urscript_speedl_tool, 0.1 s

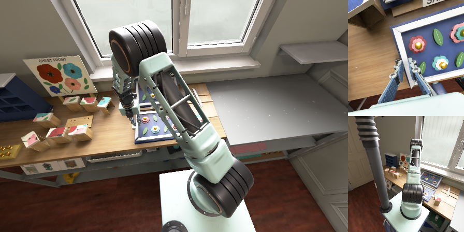R -237 680 439, 0 100 0, 99 0 13, 17. Base. Head -8 54. Camera 740, 0 81 59, 100 0 0

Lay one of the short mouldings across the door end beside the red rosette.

speedl(in_tool([0.005, -0.005, 0.006, -0.03, -0.14, 0.00]), a=5)
rq_move(238)
set_base([0.000, 0.000, 0.00])
set_head([0.00, 0.00])
